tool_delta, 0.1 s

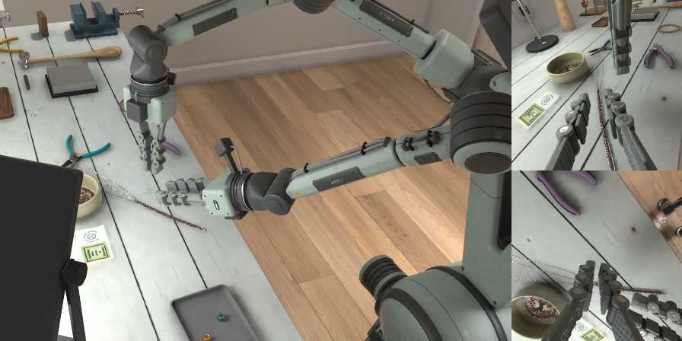R -150 718 983, 0 100 0, 85 0 -52, 8. L -107 720 897, -79 42 45, 50 0 87, 22. Camera 781, 4 59 80, 100 -7 0

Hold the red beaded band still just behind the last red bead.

R500500500500500500501 L500501500500500500500
